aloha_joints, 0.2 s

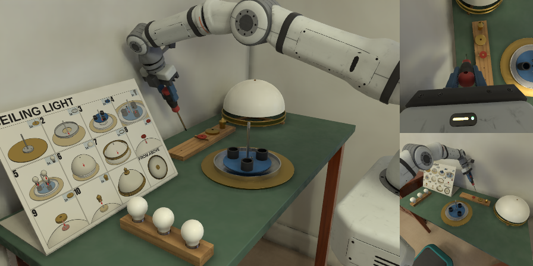R joints -3 66 39 -31 76 -83, 816 -64 174, 4 -49 -87, -100 -8 0, 31. Torso joints 516. Base. Camera -10 744 497, 61 -70 -37, -76 -65 -1
[-0.060, 1.159, 0.683, -0.533, 1.328, -1.452, 0.28, 0.516, 0.000, 0.000, 0.000]

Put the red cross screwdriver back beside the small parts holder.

[-0.061, 1.177, 0.711, -0.549, 1.260, -1.453, 0.24, 0.516, 0.000, 0.000, 0.000]
